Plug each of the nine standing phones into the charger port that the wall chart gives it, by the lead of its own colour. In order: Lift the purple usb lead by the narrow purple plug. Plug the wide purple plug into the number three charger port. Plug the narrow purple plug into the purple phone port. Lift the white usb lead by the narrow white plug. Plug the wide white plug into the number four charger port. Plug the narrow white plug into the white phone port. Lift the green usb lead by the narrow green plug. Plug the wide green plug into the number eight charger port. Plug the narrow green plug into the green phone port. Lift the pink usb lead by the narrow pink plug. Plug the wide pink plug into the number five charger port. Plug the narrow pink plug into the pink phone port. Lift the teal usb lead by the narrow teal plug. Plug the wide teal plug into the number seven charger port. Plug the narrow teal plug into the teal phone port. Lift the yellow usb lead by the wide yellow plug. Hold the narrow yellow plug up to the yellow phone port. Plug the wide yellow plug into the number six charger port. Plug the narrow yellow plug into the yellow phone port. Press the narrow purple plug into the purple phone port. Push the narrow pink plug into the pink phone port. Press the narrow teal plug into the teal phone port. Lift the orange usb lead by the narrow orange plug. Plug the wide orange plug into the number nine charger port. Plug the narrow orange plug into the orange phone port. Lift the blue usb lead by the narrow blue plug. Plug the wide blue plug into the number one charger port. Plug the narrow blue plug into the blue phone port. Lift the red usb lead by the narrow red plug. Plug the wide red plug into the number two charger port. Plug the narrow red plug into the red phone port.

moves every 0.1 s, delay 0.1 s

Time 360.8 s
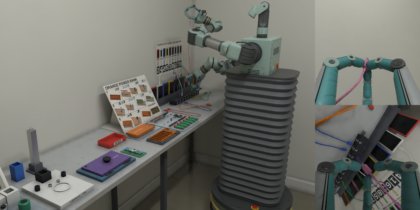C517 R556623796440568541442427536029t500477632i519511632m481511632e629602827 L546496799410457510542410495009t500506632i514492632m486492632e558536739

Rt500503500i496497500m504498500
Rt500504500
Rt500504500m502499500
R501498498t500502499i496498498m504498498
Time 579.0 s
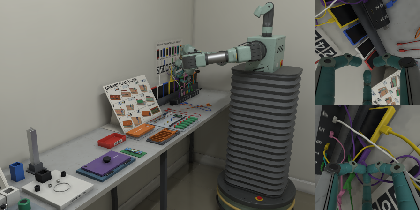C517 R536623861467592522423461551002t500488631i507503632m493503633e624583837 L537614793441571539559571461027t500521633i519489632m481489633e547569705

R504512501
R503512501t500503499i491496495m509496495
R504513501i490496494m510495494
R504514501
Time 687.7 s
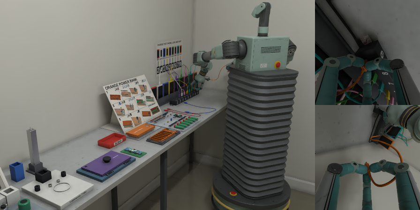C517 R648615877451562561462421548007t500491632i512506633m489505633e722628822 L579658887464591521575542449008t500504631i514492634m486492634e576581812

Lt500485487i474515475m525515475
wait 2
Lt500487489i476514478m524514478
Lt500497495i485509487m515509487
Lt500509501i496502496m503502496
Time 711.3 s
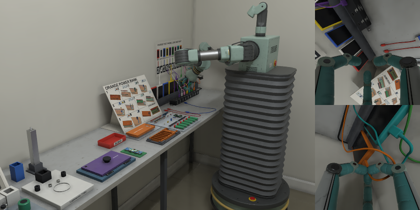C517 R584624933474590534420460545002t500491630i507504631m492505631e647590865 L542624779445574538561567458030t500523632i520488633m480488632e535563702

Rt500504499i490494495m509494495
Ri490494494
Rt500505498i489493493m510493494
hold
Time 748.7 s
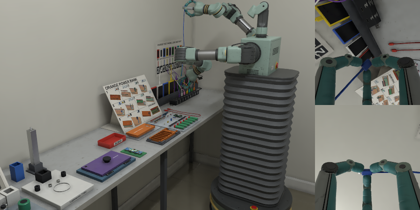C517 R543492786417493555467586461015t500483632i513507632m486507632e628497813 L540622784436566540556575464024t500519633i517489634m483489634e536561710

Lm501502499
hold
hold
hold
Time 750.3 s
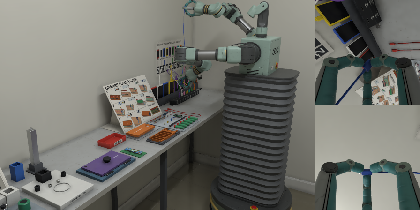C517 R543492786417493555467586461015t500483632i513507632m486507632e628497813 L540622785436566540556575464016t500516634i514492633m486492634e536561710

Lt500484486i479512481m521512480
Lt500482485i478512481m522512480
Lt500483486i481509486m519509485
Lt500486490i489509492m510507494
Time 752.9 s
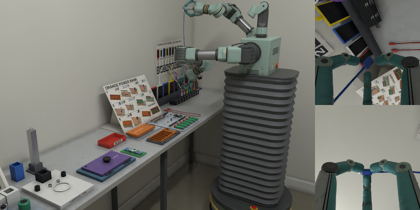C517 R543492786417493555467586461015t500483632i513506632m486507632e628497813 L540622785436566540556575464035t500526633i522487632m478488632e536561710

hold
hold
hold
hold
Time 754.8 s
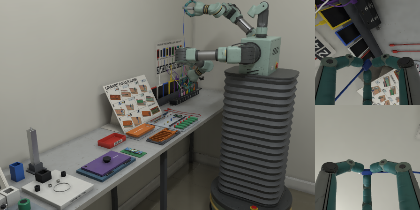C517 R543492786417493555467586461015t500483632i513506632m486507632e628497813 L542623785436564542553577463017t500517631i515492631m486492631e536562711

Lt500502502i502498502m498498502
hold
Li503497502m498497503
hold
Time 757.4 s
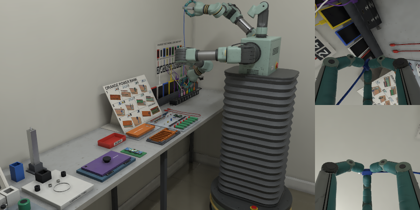C517 R543492786417493555467586461015t500483632i514506632m486507632e628497813 L542623785436564542553577463014t500512632i514492633m485492633e536562711

Lt500485488i476513479m524513479
hold
hold
Lm524511480
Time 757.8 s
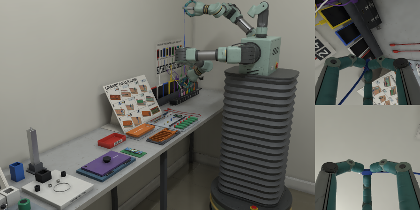C517 R543492786417493555467586461015t500483632i514506632m486507632e628497813 L542622785436564542553577463010t500510631i513494632m486494632e536562711

hold
hold
R506503511494503501500 L491494490496507501500
R510508524487506502500 L480489481493515501500
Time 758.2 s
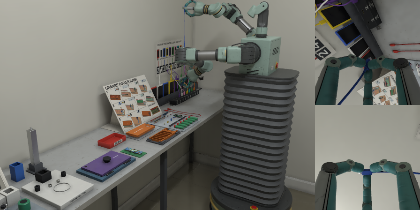C517 R543492786417493556466585460015t500483632i514506632m486507632e628497813 L541622785436565542552576462010t500510631i513494632m486494632e536561710

R514516540479511504500 L466480469490524503500
R517522548474514505500 L460473462488531504500
R518529552471516508500 L457465460488535508500e491462411
R518533551470517510500 L459460462489536511500e500456416
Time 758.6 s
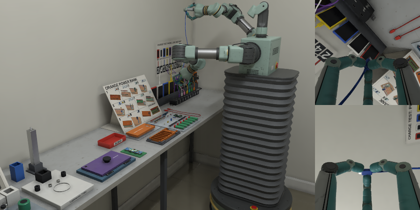C517 R548500802426506567454569444015t500483632i514506632m486507632e633498819 L528615773449568552532571438009t500510630i513494632m486494632e529551683

R516539547470517512500 L463456466490536515500e508455428
R515544543470518514500 L467451471490535518500t500487491i476511478m524510479
R513550538470519516500 L471445474491534522500
R512558535471520517500 L473437477493533527500
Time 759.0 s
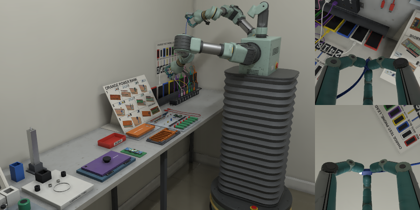C517 R554516818440521577432537436015t500483632i514506632m486507632e637500825 L515598762460566564488565425009t500509631i513494632m486494632e533536659

R511566532471520518500 L475431478495531531500
R510571527473520518500e492523513 L479426481497528536500e519483459
R508573523474520520500e488527512 L484424485498524538500e517490464
R506573516477519521500t499511493i494498498m511490493e484529509 L490424490498520541500e515492472
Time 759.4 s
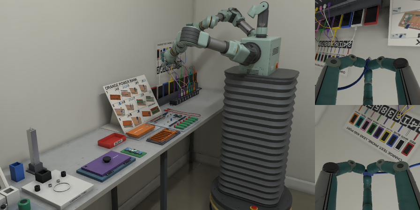C517 R557541828452535580414500449010t500486630i510499628m487508632e635507829 L507573756460552575440547435009t500509631i513494632m486494632e540528643

R504572509478518524500i495502500m510488492e481530507 L495425495497516543500
R502571500479515525500e478532504 L502427500496512544500
R500569492480514526500e476534503 L509429506495508544500
R498568486480512526500i495504499m508487492 L514430511494504545500t500488491i475511477m525510478
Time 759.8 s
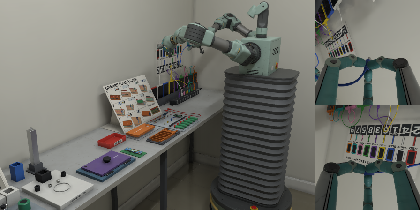C517 R557566830456542580412464471009t500487631i510499629m488509632e628516831 L506547755451532581415505447009t500509631i513494632m486494632e544523638

R496566481480511527500 L517432515494501545500
R494562478479510527500i495505500m508486492 L520435518494498545500
R493558475479509527500 L522440520493496544500
R493553473478509527500 L524445522491493544500
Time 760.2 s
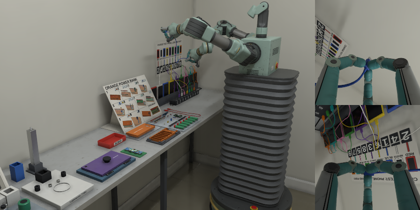C517 R555589822452546575426433494009t500487631i510500629m487508632e619529829 L511524761440508579426457448009t500509631i513494632m486494632e545516644

R493548470478509527500i495505500m510486491 L525450524489491543500e505466542
R492543467477508528500 L528456526488488542500e509461550
R491538465478507528500i496505500m511488491e484549493 L531461527487486539500
R491532465480505527500t499507494i497505500m510489491e489557496 L531467527488485534500
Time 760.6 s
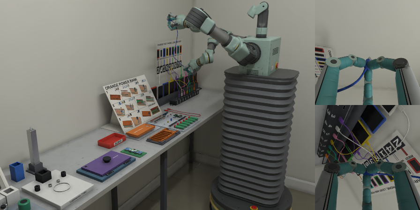C517 R551606811444547568453414521009t500487631i509502631m485506633e612544826 L520508769432485572465421450009t500509631i513494632m486494632e548502659

R491526465482503524500t500506495m511490491e500578503 L529473526488485529500
R491523464483501524500t499507494i495504498m512490490e510599502 L529476526489484527500
R490523460481501526500i494504497m513489489e517611494 L534476530487481528500t500489492i475511476
R489521458480501528500i494504498m512489490e518601483 L538477534485479529500
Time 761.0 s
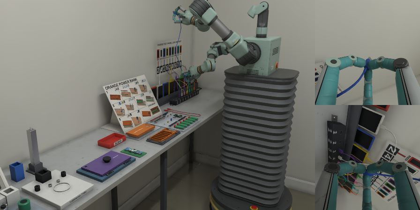C517 R546615797432543559481411542009t500487631i509502631m486506632e613575825 L530499778427470561504409460009t500509631i513494632m486494632e557490679

R491517461482500525500e515577478 L536481532486480525500
R493510469487499520500t500505496i497501498m508493494e510549481 L529486524490484519500
R496504480493499512500t500501499i499501500m502498499 L517492512495490511500
Rt500499500i501501500m499500500
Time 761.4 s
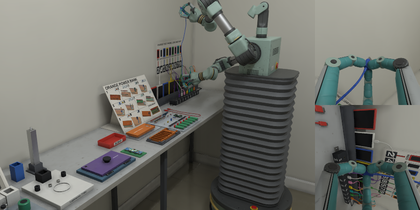C517 R543620786422535553503418558010t500487631i510502631m486507632e617597818 L540493787425458551535409476009t500509631i513494632m486494632e568484697

Rt500497500i502502500m498501500
R500499498500499500500t500496500i503503500m497501500
Rt500494500i507505501m496503500
R502498500t500488502i512509501m491506500 L502499500
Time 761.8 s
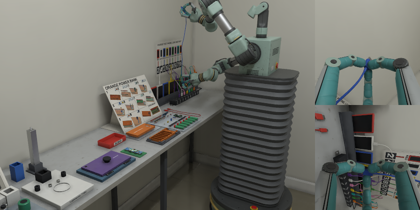C517 R542620785422534552503419558017t500483631i513505631m482508632e617597818 L540493787425457550536410477009t500509631i513494632m486494632e569484698

Rt500491501i510508501m494505500 Lt500489493i474510475m525510477
Ri507506501m497503501
hold
Ri501501501
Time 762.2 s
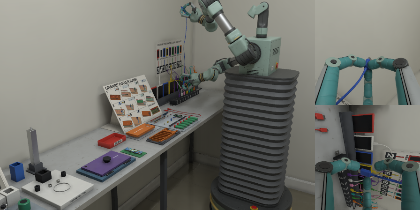C517 R542620785422534552503419558036t500474632i522512632m477513633e618597818 L540493787425457550536410477009t500509631i513494632m486494632e569484698

hold
hold
hold
Lt500490494i474511474m526510477
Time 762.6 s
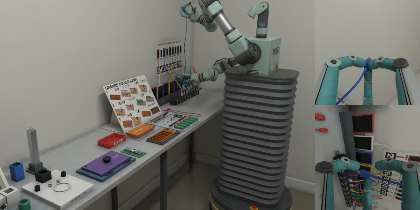C517 R542620785422534552503419558036t500474632i523513633m477513633e618597818 L540493787425457550536410477009t500509631i513494632m486494632e569484698

hold
hold
R506499496
R512497492e507515495
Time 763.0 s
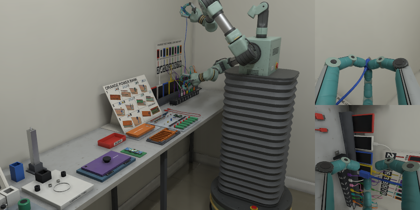C517 R543620785422534552503419558036t500474632i523513633m477513633e618598818 L540493787425457550536410477009t500509631i513494632m486494632e569484698

R520493487501499496500e512528489
R524487484503497490500e515536483
R523482485506493481500e514539475
R519479487508490475500e510539465
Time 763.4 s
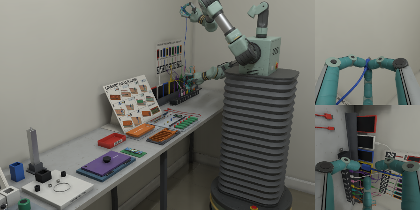C517 R550617780424541550492417556036t500474632i523513633m477513633e622609812 L540493787425457550536410477009t500509631i513494632m486494632e569484698

R512481492508489475500e506534460
R508484495507489478500e503529457
R505486496506490482500e502528447
R505486496505491483500e503530426
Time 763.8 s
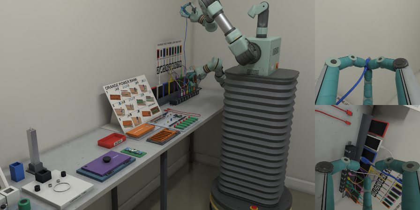C517 R553612778432558544462420546036t500474632i523513633m477513633e624621796 L540493787425457550536410477009t500509631i513494632m486494632e568484698

R505489497504492485500e503524423 Lt500491495i474510474m526509476
R505493499503495490500e502513445
Re500504477
R502498500501500499500
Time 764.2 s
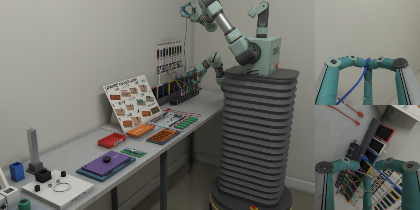C517 R554609777437566541447425540036t500474632i523513633m477513633e625628775 L540493787425457550536410477009t500509631i513494632m486494632e568484698

hold
hold
hold
hold
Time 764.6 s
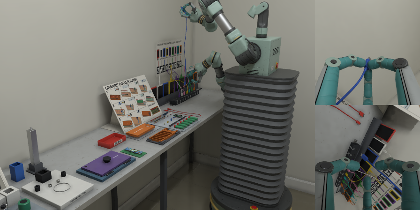C517 R554610777437566541447425540036t500474632i523513633m477513633e625628774 L540493787425457550536409477009t500509631i513494632m486494632e568484698

hold
R497506503502500500500
R493513507504499500500e503497532
R489518511505499500500
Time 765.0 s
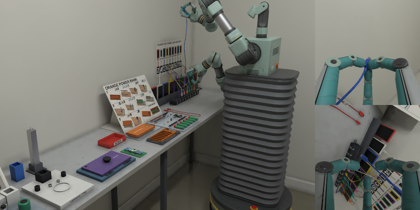C517 R553611778437565543447424538036t500474632i523513633m477513633e625628778 L540493787425457550536410477009t500509631i513494632m486494632e568484698

R489519511505499500500
R489519511505499500500
R490518509504499500500 Lt500492496i474510473
R493512506503499500500
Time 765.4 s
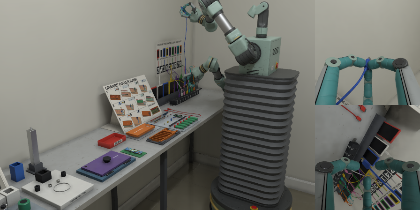C517 R549619782437563546447422533036t500474632i523513633m477513633e626625791 L540493787425457550536409477009t500509631i513494632m486494632e568484698

R497505503
hold
hold
hold
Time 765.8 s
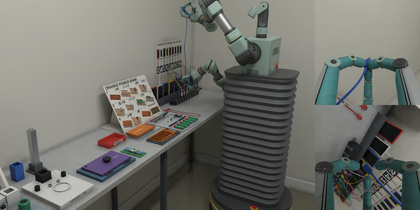C517 R548620783437562547447422532036t500474632i523513633m477513633e627625794 L540493787425457550536410477009t500509631i513494632m486494632e568484698

hold
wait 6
R499499502495503498500t500501500i498499499m502499499
R498500505491505496500t500504499i494497497m506497497 Lt500493497m527509475
Rt500505501i495498500m505498500
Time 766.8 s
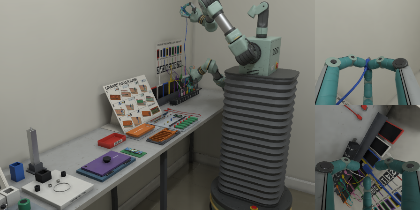C517 R547620784439565545446424537033t500475632i521512632m479512632e626625791 L540493787425457550536410477009t500509631i513494632m486494632e568484698

R500499502496502498500m504498501
Rt500503501i497499502m503498502
Rt500503500i496498501m504498500
Rt500504500
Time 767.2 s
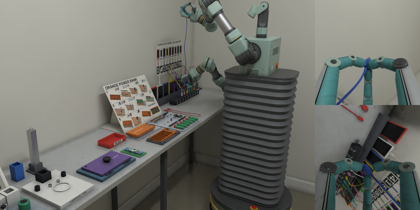C517 R547621784441568544445427541023t500480633i517510633m484509633e625625790 L540493787425457550536410477009t500509631i513494632m486494632e568484698

Rt500501499i498498498m503498498
Rt500505497i493496495m508495495
Rt500501499i498498499m502499499
Rt500504498i494497497m505497497 Li473509472
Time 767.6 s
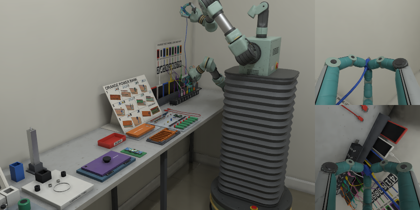C517 R547621784441568544445427541014t500484631i513507631m488506631e625625790 L540493787425457550536410477009t500509631i513494632m486494632e568484698

Rt500505497i491496495m508496495
Rt500504498i492496496m507497496
Rt500501500i495498498m504499498
Rt500499501i497500499m503501499
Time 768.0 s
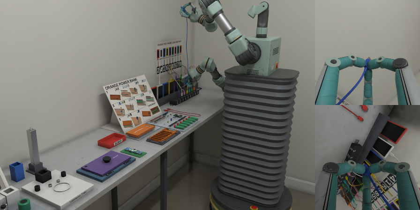C517 R547621784441568544445427541010t500486630i512505631m488505630e625625790 L540493787425457550536410477009t500509631i513494632m486494632e568484698

Rt500498501i498501499m501502500
Rt500497501i499502499
Ri500501500m500501500 Lt500494498
Rt500498501i500501500m500501500
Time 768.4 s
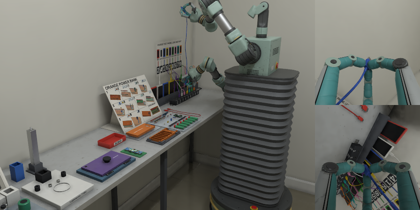C517 R547621784441568544445427541014t500484631i513507631m487507631e625625790 L540493787425457550536410477009t500509631i513494632m486494632e568484698

Rt500500501i502502501m498502501
Rt500500501i502502501
Ri502502502m499502502
Rt500500501i501500501m500501501
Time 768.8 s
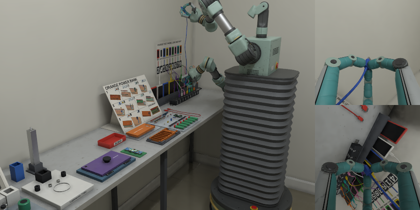C517 R547621784441568544445427541018t500483632i515509632m485508632e625625790 L540493787425457550536410477009t500509631i513494632m486494632e568484698

hold
Rt500497501i502501500m498501500
Rt500491500i507505500m492504500
hold
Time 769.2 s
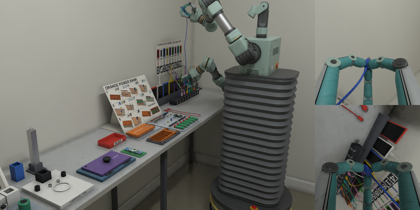C517 R547621784441568544445427541023t500480633i517510633m484510633e625625790 L540493787425457550536410477009t500509631i513494632m486494632e568484698

hold
hold
hold
hold
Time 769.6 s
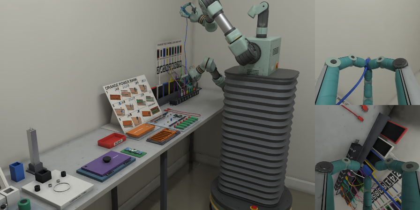C517 R547621784441568544445427541035t500474633i522513633m478513633e625625790 L540493787425457550536410477009t500509631i513494632m486494632e568484698

hold
hold
hold
Lt500495498i473509471m527508475
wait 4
R502498500497495500500t500502500i499499499m502499499e501496515
R502498500495491499500t500505498i495497497m505497497
R502497501495491500500t500506500i496497500m505497500
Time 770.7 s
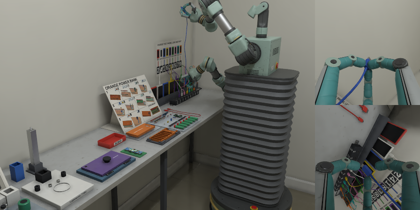C517 R547621784440569539443428540032t500476632i521513632m479512632e626625793 L540493787425457550536410477009t500509631i513494632m486494632e569484698

R502498500i496497500
Ri497498501m503498501 Lt500496499
Rt500502500i496498500m504498500
Rt500503500m503498500
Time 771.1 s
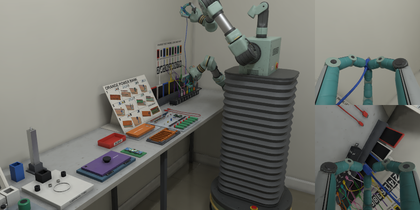C517 R547620784438570535442429539022t500480633i516510632m484509632e627624795 L540493787425457550536410477009t500509631i513494632m486494632e569484698

Rt500502499i497498498m503498498
Rt500506497i492495495m508495495
Rt500500499i499499499m502499499
Rt500503499i495497498m505497498
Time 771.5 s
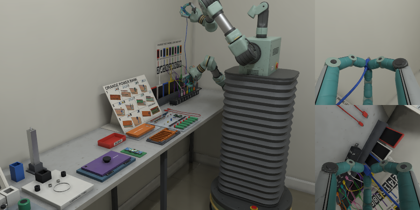C517 R547620784438570535442429539013t500485631i513506630m488506630e627624795 L540493787425457550536410477009t500509631i513494632m486494632e569484698

Rt500505497i492496495m508496495
Rt500505497i492497495m508496495
Rt500502499i495499498m505498497
Rt500499501i497501500m503500499
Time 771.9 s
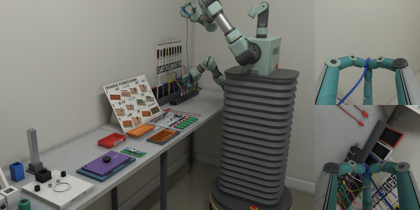C517 R547620784438570535442429539010t500487629i512505630m488505630e627624795 L540493787425457550536410477009t500509631i513494632m486494632e569484698

Rt500497502i499502501m502501500
Rt500496502i499502500m501502500
Ri500502500m500502500
Ri500501500
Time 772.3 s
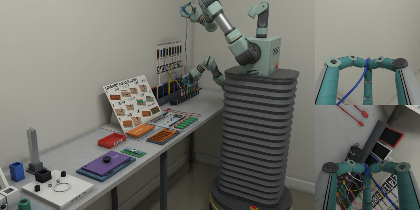C517 R547620784438570535442429539014t500483631i513507631m487507632e627624795 L540493787425457550536410477009t500509631i513494632m486494632e569484698

Rt500500501i502501501m498502501
Lt500497500i472508470m527507475
Ri502501502
Ri500501501
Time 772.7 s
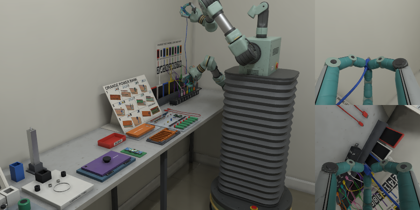C517 R547620784438570535442429539017t500483632i515508632m486508632e627624795 L540493787425457550536410477009t500509631i513494632m486494632e569484698

hold
hold
hold
hold
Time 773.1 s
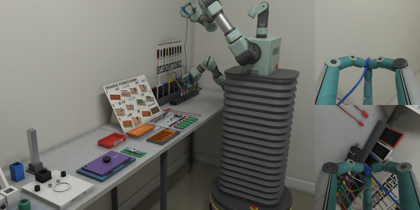C517 R547620784438570535442429539018t500483632i514509633m485508632e627624795 L540493787425457550536410477009t500509631i513494632m486494632e569484698

hold
Rt500505500i495497499m504498500
hold
Rt500505500
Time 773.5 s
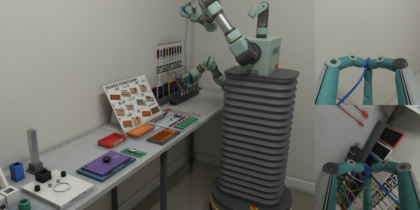C517 R547620784438570535442429539013t500487633i512507633m487508633e627624795 L540493787425457550536410477009t500509631i513494632m486494632e569484698

Rt500505500i500500499m500500499
Rt500504497i493496495m507496495
R502498499t500509492i484491487m516491487 Lt500498501
Rt500514487i477487479m523487479
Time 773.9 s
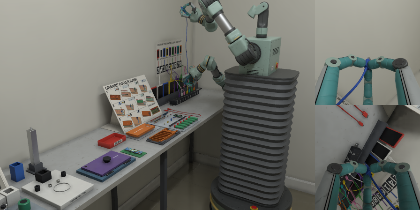C517 R547620784438570535442429539008t500490631i511505632m488506632e627624795 L540493787425457550536410477009t500509631i513494632m486494632e569484698

Rt500514488m523489480
Lt500497499
hold
Lt500496498
